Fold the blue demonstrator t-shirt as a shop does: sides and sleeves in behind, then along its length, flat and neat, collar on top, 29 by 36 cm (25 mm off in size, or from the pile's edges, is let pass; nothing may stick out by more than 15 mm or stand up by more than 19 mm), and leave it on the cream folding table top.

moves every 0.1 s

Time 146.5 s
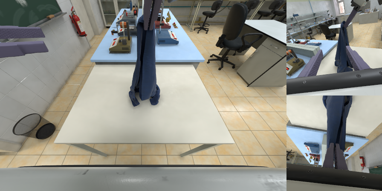C552 R509524345493574567400497493005e584471271 L438527322580518557556509418076e370549218 E500552

R502455505511499501500e505492486
R503455505511499501500e505493486
R503455505510499501500e504494487
R503455504510499500500e503495488
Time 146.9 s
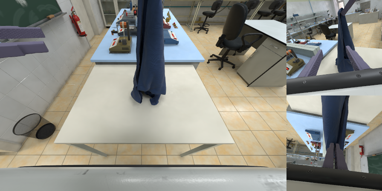C552 R511504347491562578400497491005e586468265 L438527322580518557556509418076e370549218 E500552

R503454504511499500500
R503453504511499501500e505500497
R503453504510498501500e505501500
R503454505510498501500e502498496
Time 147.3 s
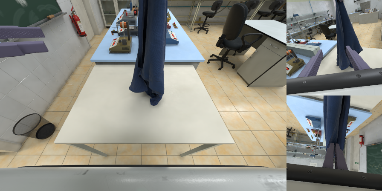C552 R512483349489550586401497489005e587467263 L438527322580518557556509418076e370549218 E500552

R503453504511499501500e500497494
R503453503511499501500e500501501
R503453504511499501500e499501502
R503453505511499501500
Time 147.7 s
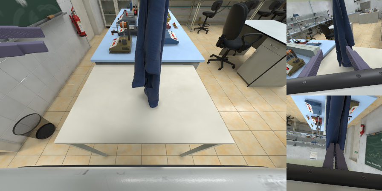C552 R513463350487536592401498487005e587467262 L438527322580518557556509418076e370549218 E500552

R502452503511499501500
R503451502511499501500
R503451503511499501500
R503452504511498501500
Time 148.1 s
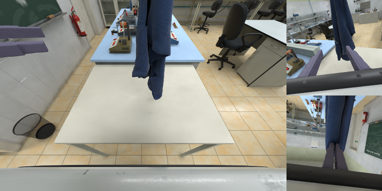C552 R515442352485521597401498485005e584465261 L438527322580518557556509418076e370549218 E500552

R503452504511498501500
R504451503511499501500
R503451502511499501500
R503453502510499501500
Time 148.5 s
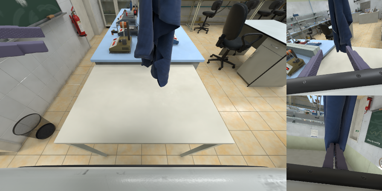C552 R516420353483506598401499483005e580464260 L438527322580518557556509418076e370549218 E500552

R502471501507499501500
R500490500503500500500
hold
hold
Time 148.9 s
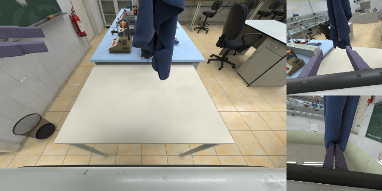C552 R517413354482500598402500482005e577464260 L438527322580518557556509418076e370549218 E500552

E500498
R501500500 E500482
E500453
E500419
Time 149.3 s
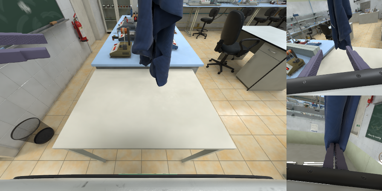C548 R517414353482500598402500482005e577465259 L438528321580518557556509418076e370550217 E500548

E500394
E500384
R500500500 E500393
E500420
